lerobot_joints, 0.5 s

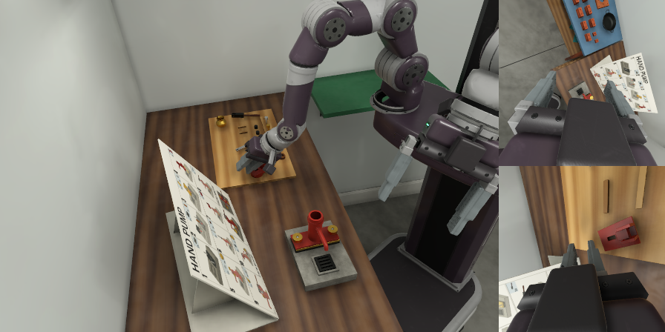R joints 22 22 53 94 43 -33 52, 427 -426 63, 37 -54 -75, -75 31 -59, 24. L joints -6 11 -6 104 0 41 36, 518 141 402, 51 -5 -86, 42 -86 30, 94. Torso joints 694. Base. Camera 909 292 815, -43 -62 -66, -77 63 -8
{"right_j1.pos": 22.0, "right_j2.pos": 21.8, "right_j3.pos": 53.3, "right_j4.pos": 94.1, "right_j5.pos": 42.7, "right_j6.pos": -32.7, "right_j7.pos": 52.4, "right_grip.pos": 25, "left_j1.pos": -5.9, "left_j2.pos": 11.1, "left_j3.pos": -6.5, "left_j4.pos": 103.9, "left_j5.pos": 0.0, "left_j6.pos": 40.9, "left_j7.pos": 35.7, "left_grip.pos": 100, "t1.pos": 693.8, "forward.pos": 0.0, "left.pos": 0.0, "turn_left.pos": 0.0}

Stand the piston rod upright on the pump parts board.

{"right_j1.pos": 22.3, "right_j2.pos": 37.9, "right_j3.pos": 31.7, "right_j4.pos": 92.9, "right_j5.pos": 93.4, "right_j6.pos": -39.8, "right_j7.pos": 21.3, "right_grip.pos": 25, "left_j1.pos": -5.9, "left_j2.pos": 11.0, "left_j3.pos": -6.4, "left_j4.pos": 103.9, "left_j5.pos": -0.1, "left_j6.pos": 41.0, "left_j7.pos": 35.8, "left_grip.pos": 100, "t1.pos": 693.5, "forward.pos": 0.0, "left.pos": 0.0, "turn_left.pos": 0.0}
